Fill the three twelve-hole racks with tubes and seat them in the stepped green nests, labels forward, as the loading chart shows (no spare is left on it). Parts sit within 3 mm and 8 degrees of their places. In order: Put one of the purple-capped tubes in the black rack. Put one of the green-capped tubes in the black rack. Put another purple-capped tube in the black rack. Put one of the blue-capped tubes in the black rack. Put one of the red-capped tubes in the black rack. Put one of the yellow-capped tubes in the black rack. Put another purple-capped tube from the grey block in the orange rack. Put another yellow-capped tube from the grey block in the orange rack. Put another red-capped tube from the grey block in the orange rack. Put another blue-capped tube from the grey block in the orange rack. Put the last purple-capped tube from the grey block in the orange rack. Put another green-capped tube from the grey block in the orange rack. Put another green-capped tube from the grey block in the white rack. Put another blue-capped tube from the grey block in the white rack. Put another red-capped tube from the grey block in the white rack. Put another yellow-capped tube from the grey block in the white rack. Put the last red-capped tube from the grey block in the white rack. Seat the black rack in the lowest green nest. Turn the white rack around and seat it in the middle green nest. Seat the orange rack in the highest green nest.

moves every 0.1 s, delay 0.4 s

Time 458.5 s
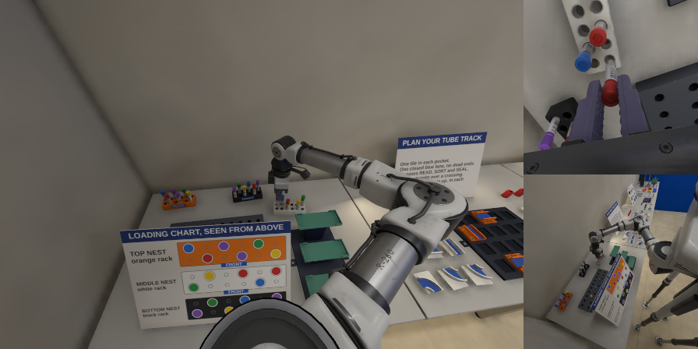C542 R518644367500600500500500400015e574571298

R500517500
R500511500
R499505500500500500513
hold
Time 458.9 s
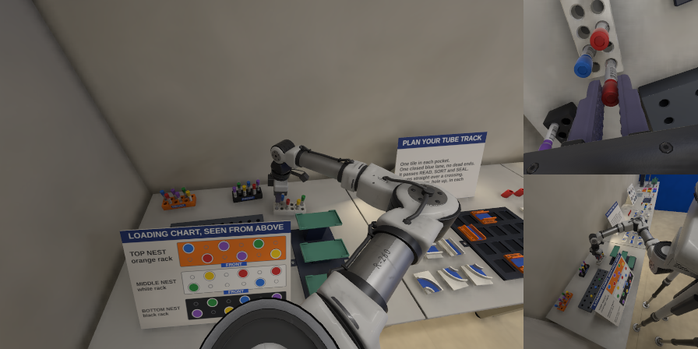C542 R518651368500600500500500400015e574575299

R500501500
hold
R500499500
R500489500e499491500
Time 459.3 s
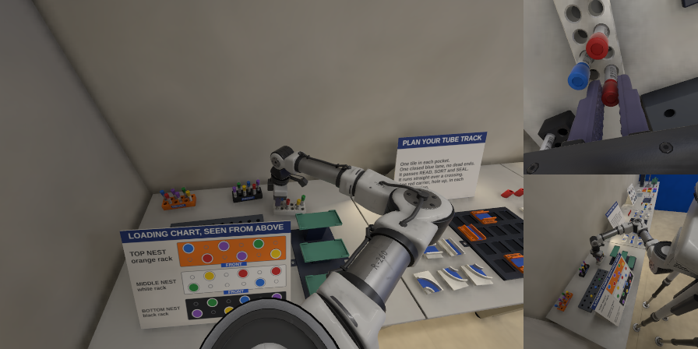C542 R518654368500600500500500400016e574576299

R499478501e499485499
R495469503500499500500e497483501
R489467507500498500538e492484507
R476478516500495500500e482490519
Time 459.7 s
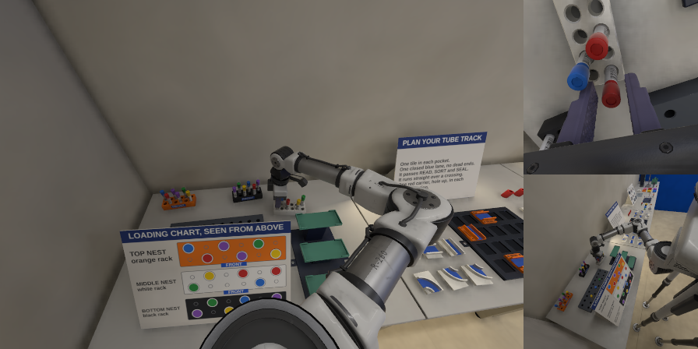C542 R518654368500600500500500400028e574575299

R464492525500493500500
R456504531499492500500
R453508533500492500500
R455510531500492500500e459511534
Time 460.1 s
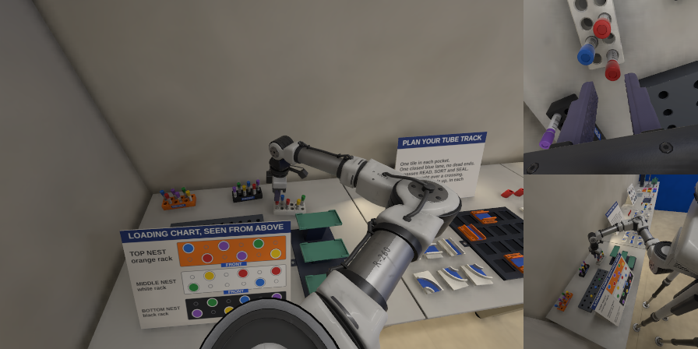C542 R513641371500600501503501400030e570569303

R460509528501492500500e461506528
R470507521501494500500
R480505514501496500500
R491502507
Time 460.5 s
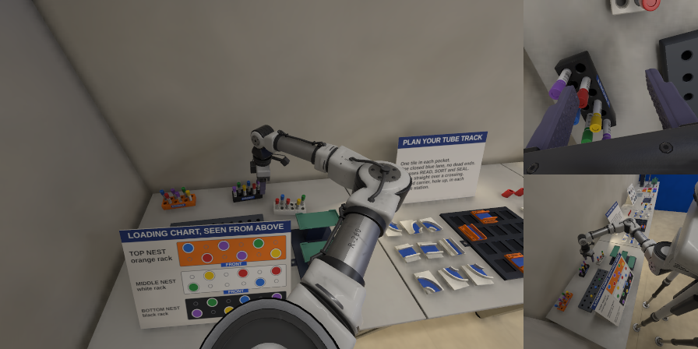C542 R496642382500600500513500401066e554573317

R497500503
hold
R500500500
R500502500
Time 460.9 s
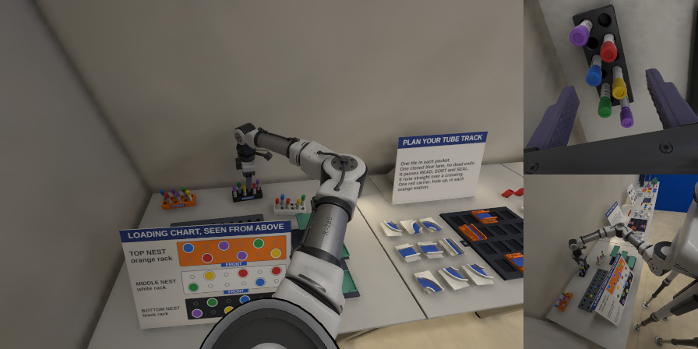C542 R485645390500600500521500402066e545575323

R500508500
R500516500
R499528500
R499537500e498518502
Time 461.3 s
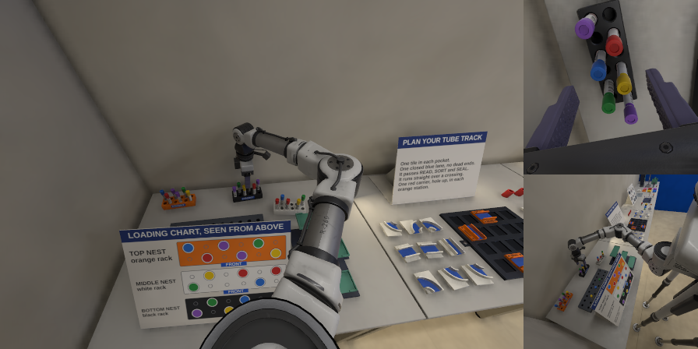C542 R485645391500600500521500402066e545575324

R500538500e497516502
R500532500
R500523500
R500514500
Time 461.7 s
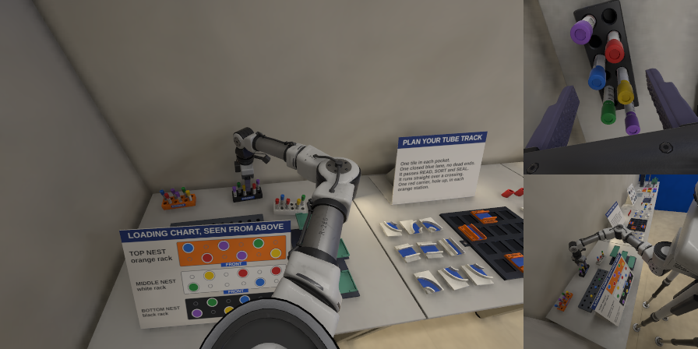C542 R485656391500600500521500402066e544581324

R500508500
R500504500
R500502500
hold
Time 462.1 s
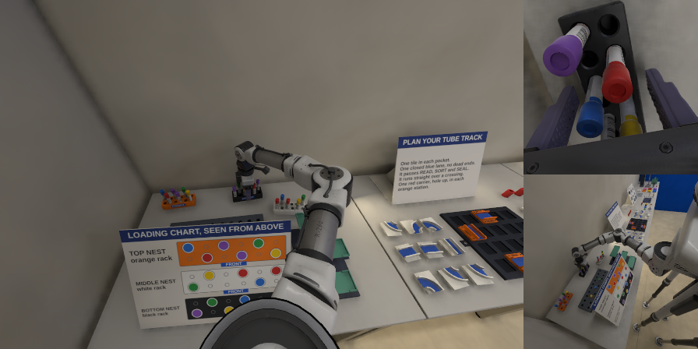C542 R485665391500600500521500402066e543586325

R500500500
R500499500500500500474
hold
hold
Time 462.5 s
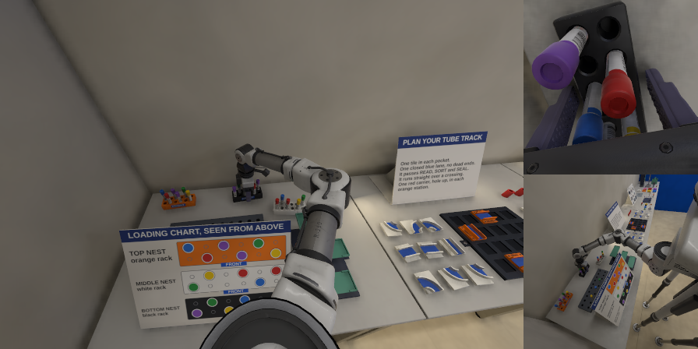C542 R485667391500600500521500402066e543587325

hold
hold
hold
R500499500
R503492498
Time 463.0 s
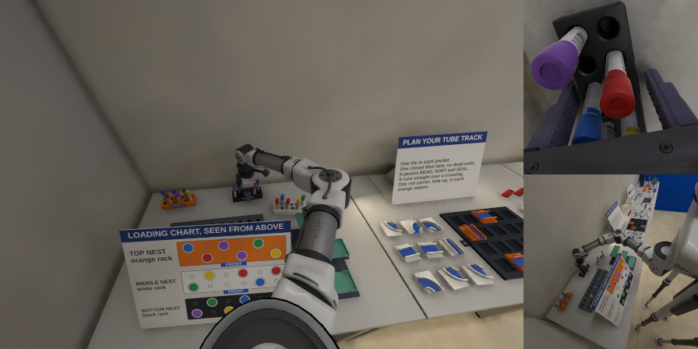C542 R485666391500600500521500402050e543586325

R507482495
R515470488500501500500
R522462481e527475484
R527458477e532470478
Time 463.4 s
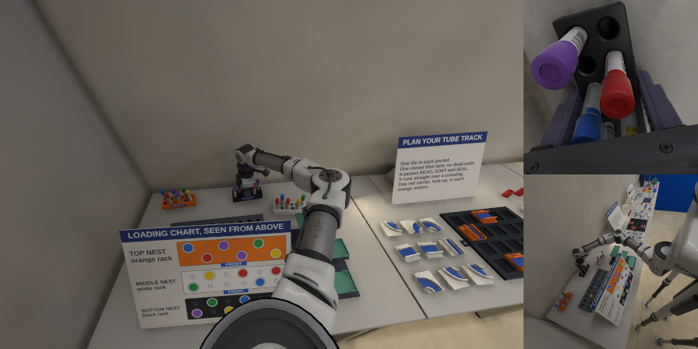C542 R486664390500600500521500402049e543586324

R530459473e533471474
R533463470499501500500
R535468467
R537475463e535482462
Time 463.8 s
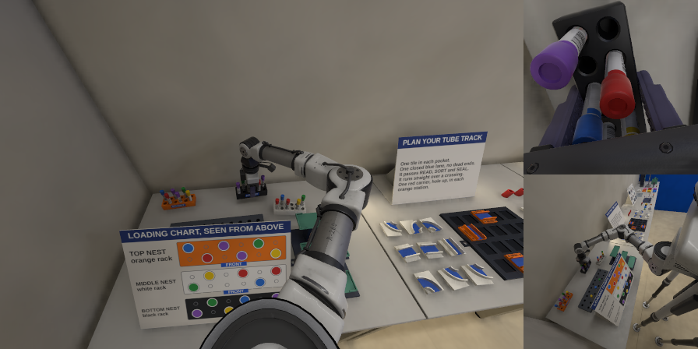C542 R495650382500600501520501402049e554577318

R538480460500501500500e534484458
R538483459e533486454
R537485458499501500500e530488452
R536487456499501500500e527488449
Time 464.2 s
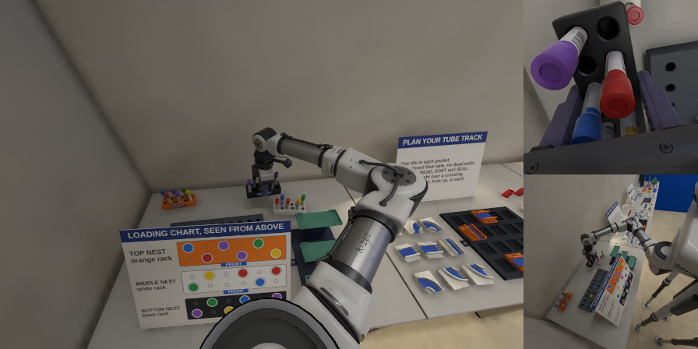C542 R507638370500600501519501402049e568568304

R535490455
R535493454499501500500
R534496453e518496443
R533499451500501500500e514496439
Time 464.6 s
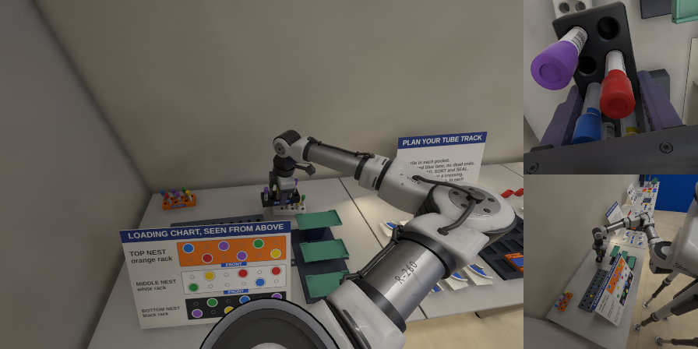C542 R524632351500600501517501401049e581563285

R531500451500501500500e511499437
R530504451500501500500e507503436
R529510451499501500500e503506437
R526516452499502500500e499508439
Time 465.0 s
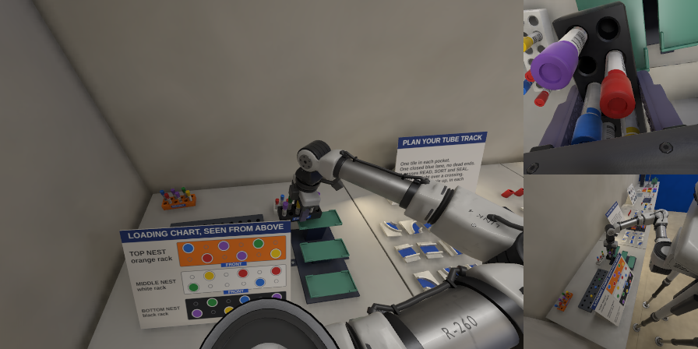C542 R538630331500600501516501401049e589561261

R524522453e495510441
R521529458500501499500e493513447
R517535463e492516457
R511538475e495518474
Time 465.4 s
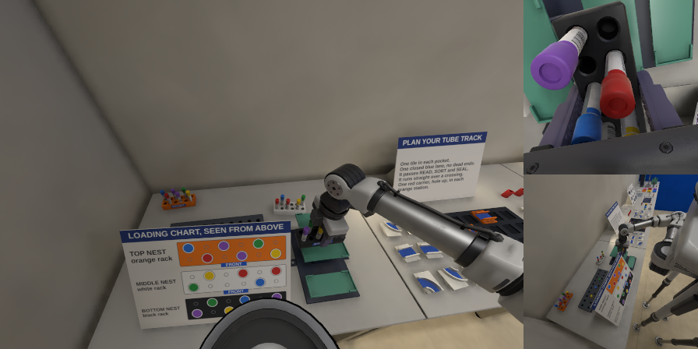C542 R549635311499600500514500401049e591564234

R507538485e498518488
R503531493
R502521496
R501509498500501500500
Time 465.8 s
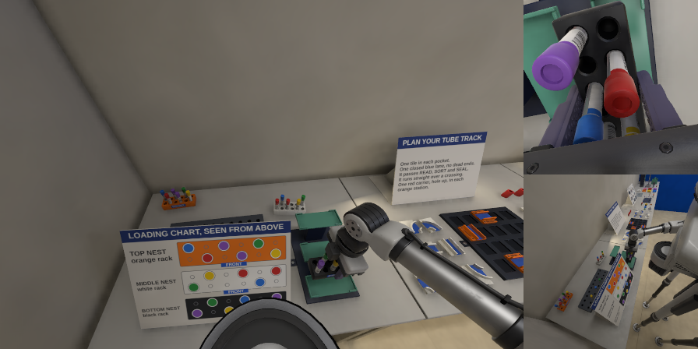C542 R555650298500600500513500401049e588570216

hold
R500500500
hold
hold
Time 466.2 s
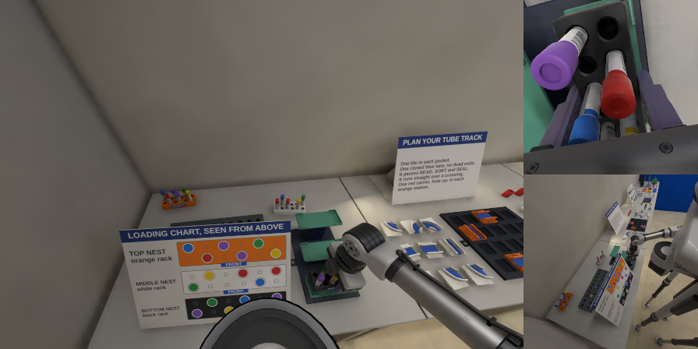C542 R556657296500600500513500401049e588575215

R499501498
R498502497
R498504498
R499505499
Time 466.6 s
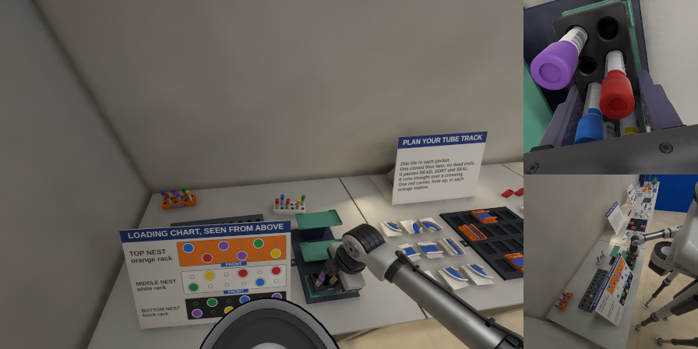C542 R556657296500600500513500401049e588575215

R500505500
R500505500
R500505500
R500504500
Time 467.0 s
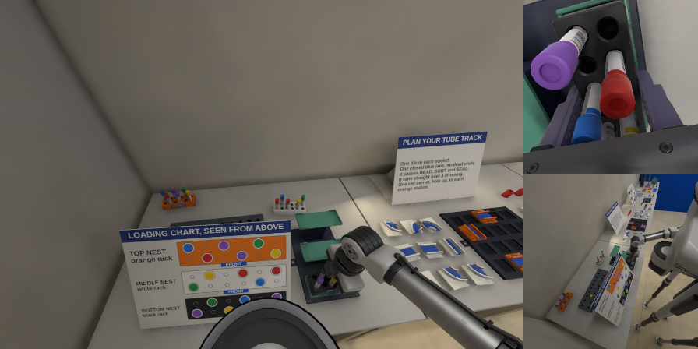C542 R555659295500600500513500401049e588576215

hold
hold
R500500500500500500500
hold
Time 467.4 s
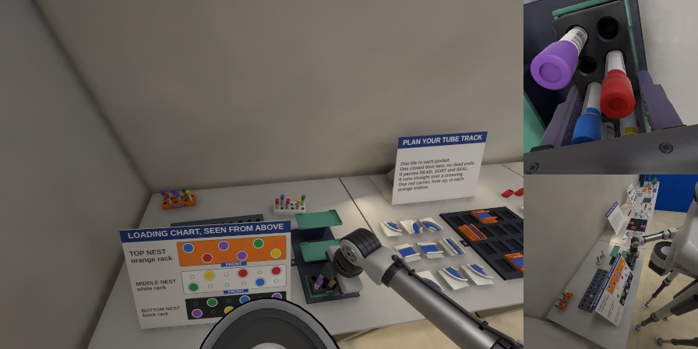C542 R555661295499600500513500401049e589577215

hold
hold
R500500500500500500513
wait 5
R500497500
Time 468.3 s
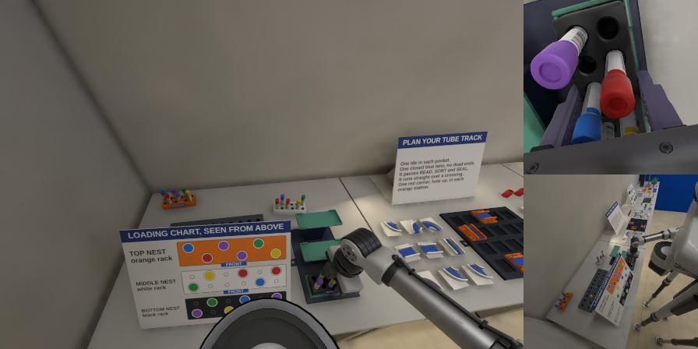C542 R555661295499600499513499401059e589577215

R500489500
R500477500
R500461500
R499450501
R498447503e494470496
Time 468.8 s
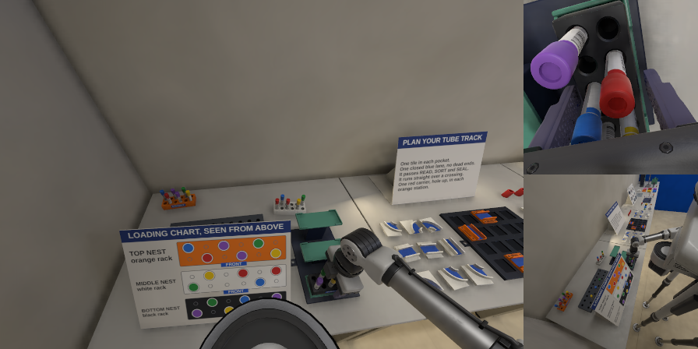C542 R555659295499600500513500401062e588576215

R496452510500500500504e497473506
R493465522e504481523
R489480535500501500500e510489541
R485492547500502501500e512494558
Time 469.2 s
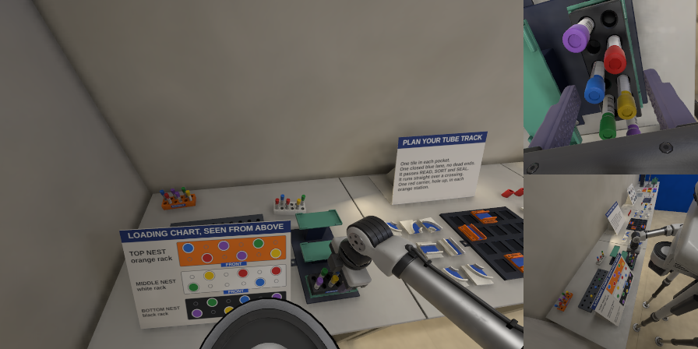C542 R555640296500600500512500401062e586566213

R483499554500503501500e510497566
R482502556500503500500e506499568
R482502556500503500500e501501566
R482502556500503500500e497502563
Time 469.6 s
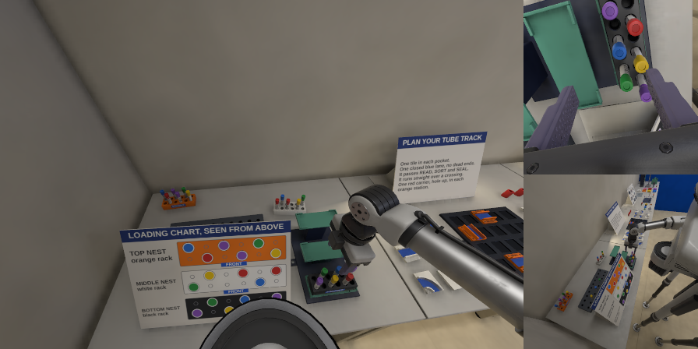C542 R552630306500600500511500401066e589560228

R482503557501503500500e492504562
R482503556501503500500e489506558
R482507555501503500500e486508555
R483514553501503500500e483511553
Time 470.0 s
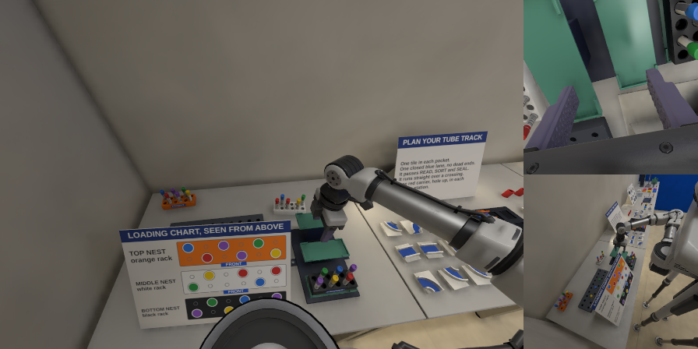C542 R544631332500600499507499400066e590560256

R485522549e482514548
R488526542500502500500
R491525532
R494519522501501500500
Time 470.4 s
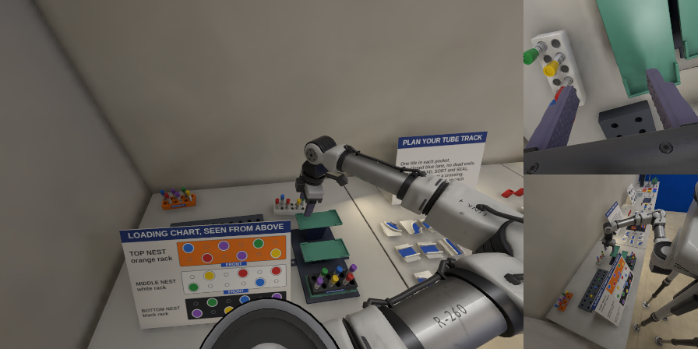C542 R536634355500600500502500400066e584563279

R496513513501501500500
R498506506
R500502502
hold
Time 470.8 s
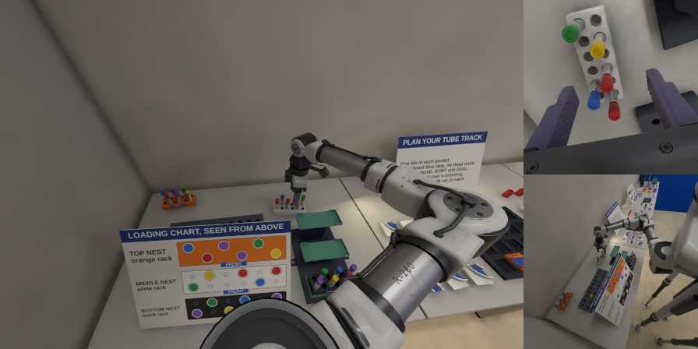C542 R532643369500600499500499400066e578570293

hold
R501507500
R501516500
R501528500e500511502
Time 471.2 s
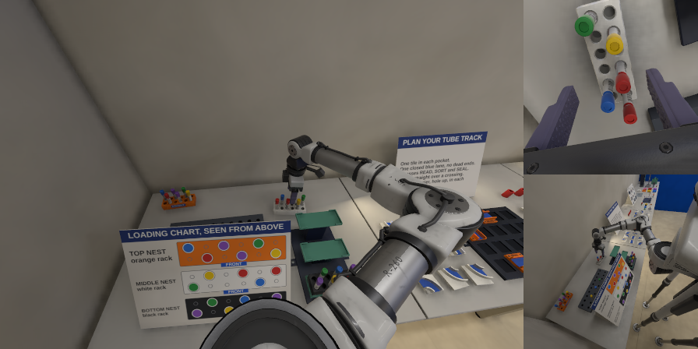C542 R531645370500600500500500400066e577571294

R500537500
R500537500
R500532500
R500523500
R500515500
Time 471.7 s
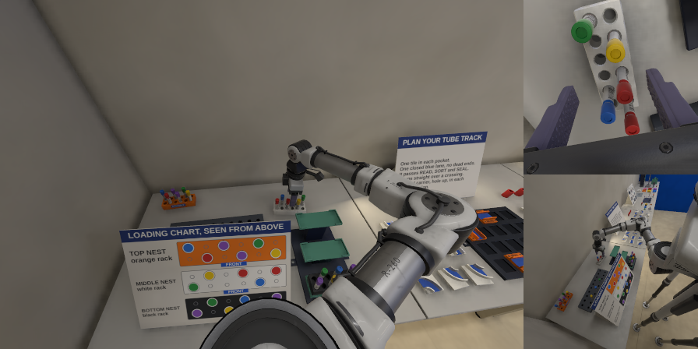C542 R532655370500600500500500400066e577576295

R500508500
R500504500500501500474
hold
hold
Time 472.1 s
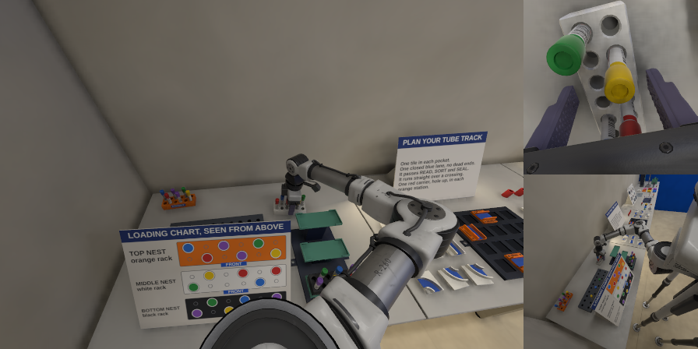C542 R532666370500600500500500400066e577582296

hold
hold
hold
R501498500e501496500
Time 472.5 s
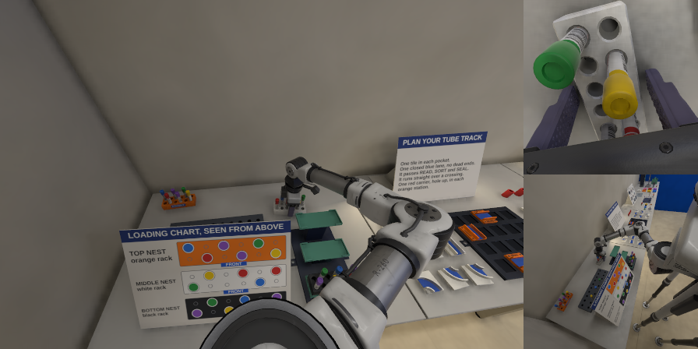C542 R532667370500600500499500400050e577583296

R502490500500502500500e501491498
R505480499500506500500e503485495
R511468497500513500500
R517459495500520500500
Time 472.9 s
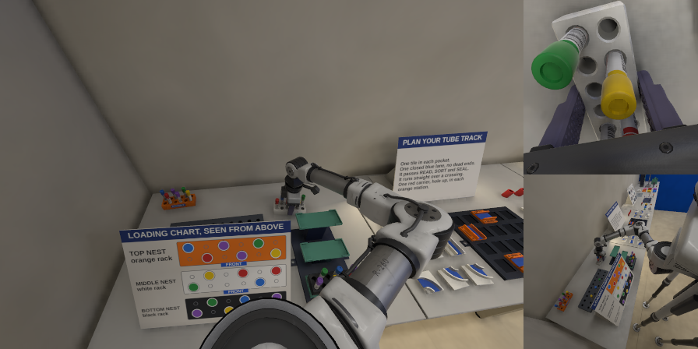C542 R532667370500600500499500400049e577583296

R521456494500524500500
R523458493499525500500e508475481
R523459493499526500500e506474482
R522459492499527500500e505475482
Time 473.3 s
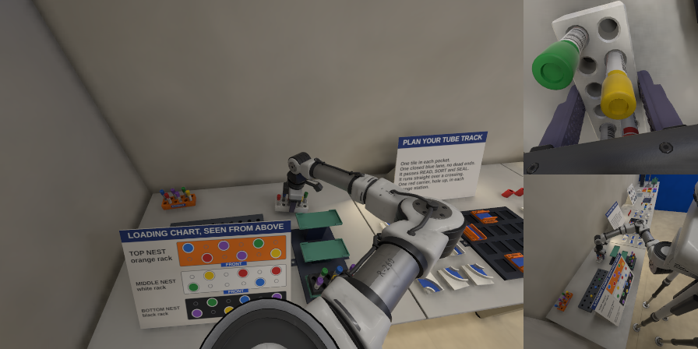C542 R535657369500600500486500401049e579575292

R522463490499528500500e505479481
R524469488499530500500e505480479
R525480486500533500500e505484479
R526490483500535500500e506487476
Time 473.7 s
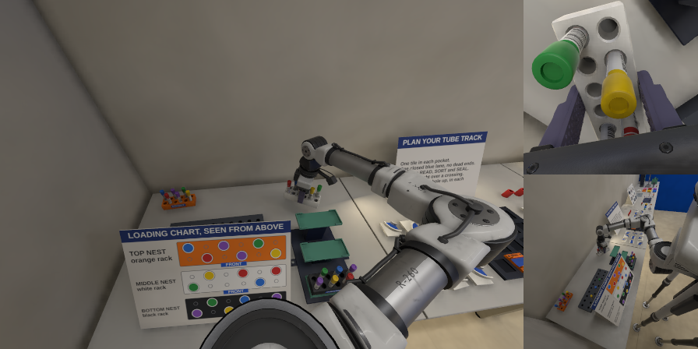C542 R544640367500600500451500413049e582565285

R524496480499535501500e506489475
R522498477499536501500e506490474
R518499474499536500500e505489473
R514499472499536500500e507497471
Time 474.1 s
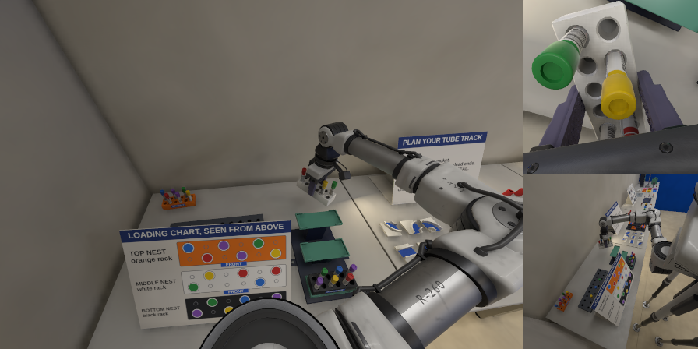C542 R554629362500600500418501443049e584558275

R508498470499536500500e508503469
R504498469499536500500e505498470
R499498468499536500500e504499470
R495498469500537500500e505505470
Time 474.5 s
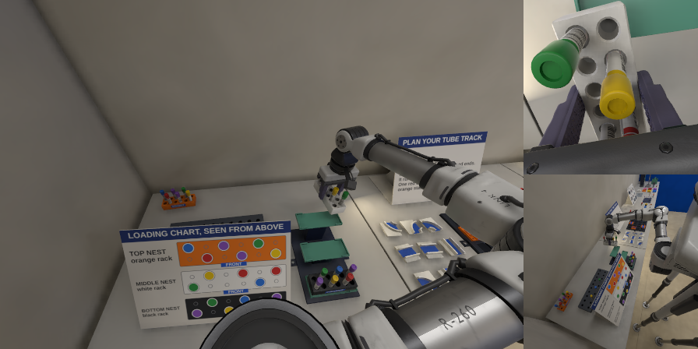C542 R563628352500600500400500491049e587555264

R492498470500537501500e502500472
R489498470499536501500e499493474
R487499470499536501500e500501477
R485501472499536500500e501503478
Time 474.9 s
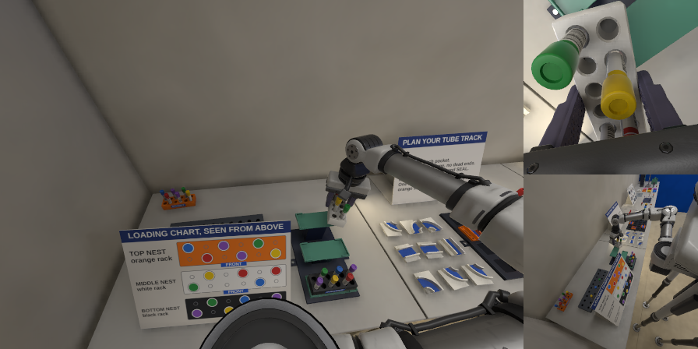C542 R564627339500600500409500541049e589556251

R485510475499534500500
R486519478499531500500
R488531482500525501500
R492537487500518501500
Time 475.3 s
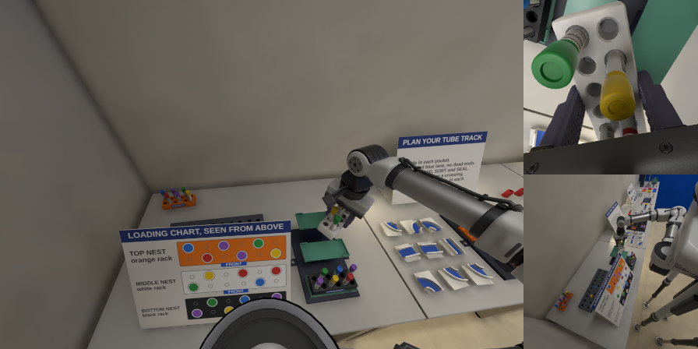C542 R559627326500600500442500581049e589555241

R495532492500511500500e503510502
R496522496500506500500e502507503
R498511499e501503502
hold
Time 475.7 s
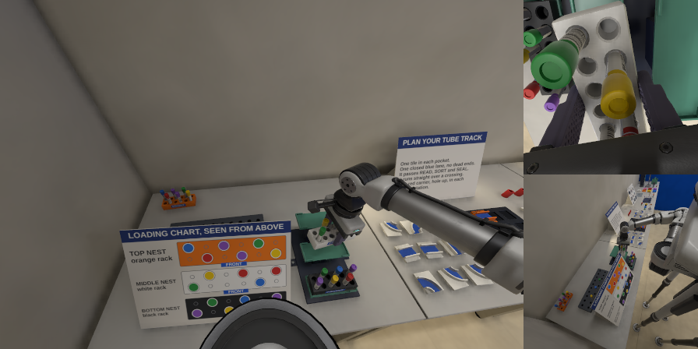C542 R554636318500600500479500598049e590558237

hold
hold
R500501500500501498500
R500504500500501497500
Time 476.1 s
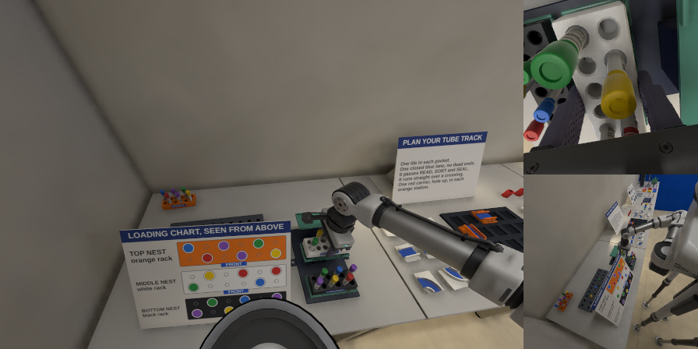C542 R552645316500600500486500599049e590560238

R500506500500501497500
R500506500
R500505500
R500504500
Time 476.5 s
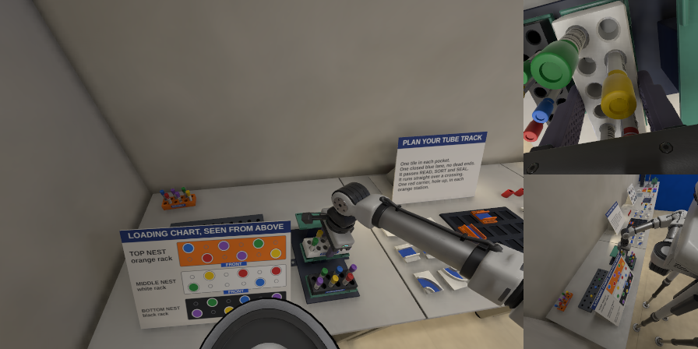C542 R552645316501600500487500599049e590559239

R500504500
R500504500
hold
hold
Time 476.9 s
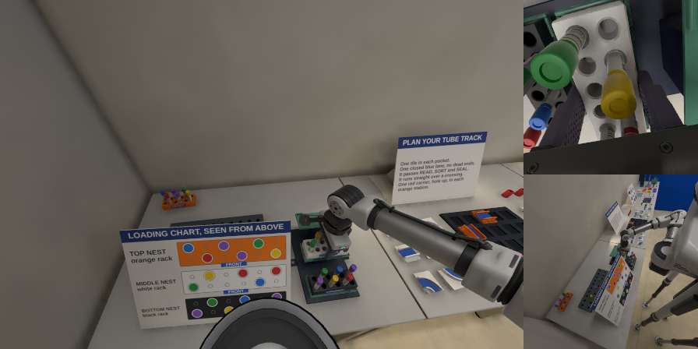C542 R552647316503600500488500599049e591560240

R500501500500500500513
hold
hold
hold
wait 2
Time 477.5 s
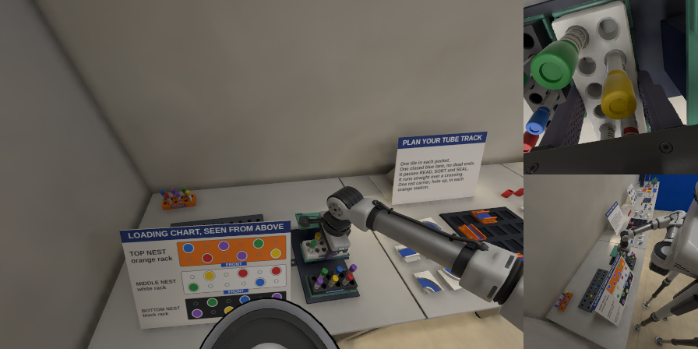C542 R553649316503600500488500599049e591561241

R500498500
R500491500
R500480500
R499465500e494480493
